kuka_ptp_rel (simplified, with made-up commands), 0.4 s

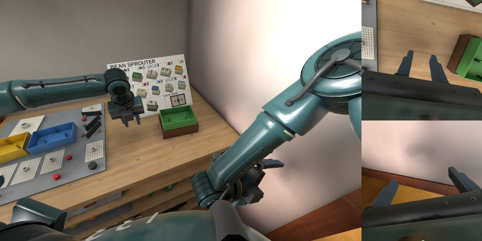R joints 108 -13 -139 118 -92 106 -101, 352 -170 93, 48 -82 -33, 38 -15 91, 110. L joints 90 65 -94 113 73 -84 84, 460 320 105, 22 14 -97, 56 -83 0, 36. Torso joints 354. Base. Camera 110 22 488, 72 19 -67, 26 -97 0

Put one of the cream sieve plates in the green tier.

L: PTP_REL {A1 -3.27, A2 15.15, A3 0.60, A4 0.25, A5 7.27, A6 2.46, A7 -13.29}
L: GRIP(30.5)
